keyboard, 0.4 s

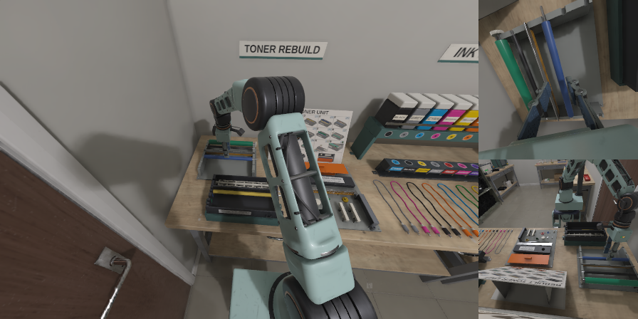R -64 559 629, 3 98 19, -8 19 -98, 40. Base. Camera 1560, 0 70 71, 100 0 0

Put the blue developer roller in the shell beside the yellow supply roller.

> a1 f7
